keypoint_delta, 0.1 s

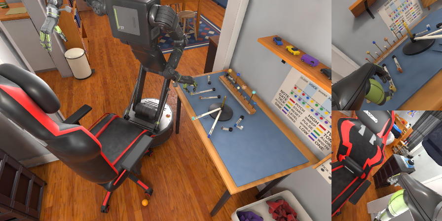R -612 494 957, 0 100 0, -44 0 -90, 96, tips 15 -12 123, 21 106 124, 4 106 125, -13 107 122, -28 104 102. L 178 854 970, 31 95 3, -94 31 -12, 26, tips 15 -27 124, 24 -67 125, 6 -67 125, -10 -40 66, -21 -39 60. Base. Camera 1604, 0 74 67, 100 1 0

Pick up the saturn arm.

R500500500500500500500500500t500500500 L501504500496501500504498501t500500500i500500500m500500500r500500500l500500500 B500500500
